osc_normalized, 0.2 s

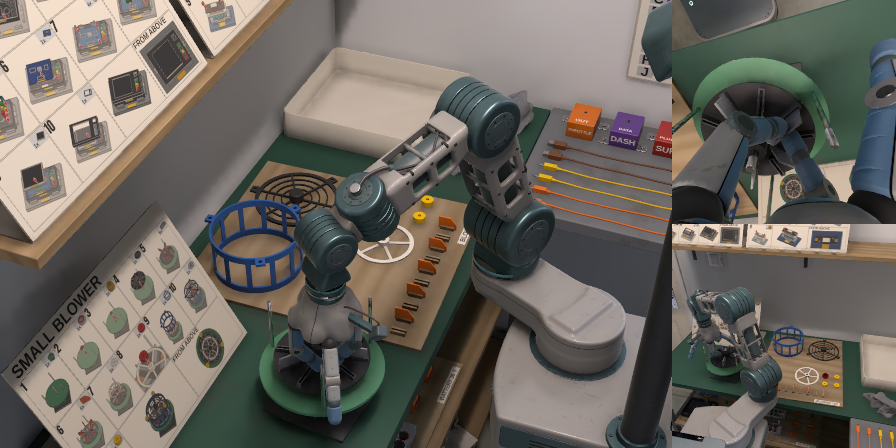R 418 225 996, 5 -4 -100, 87 48 2, 0, tips 0 -9 157, 109 0 149, 0 9 158, -109 0 149. Base. Camera -26 1258 2218, 29 -71 -64, -93 -36 -2

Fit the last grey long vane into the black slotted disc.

[0.000, -0.002, -0.024, 0.006, -0.008, 0.006, 1.00, 0.000, 0.000, 0.000, 0.000, 0.000, 0.000, 0.000, 0.000, 0.000, 0.000, 0.000, 0.000, 0.000, 0.000, 0.000]
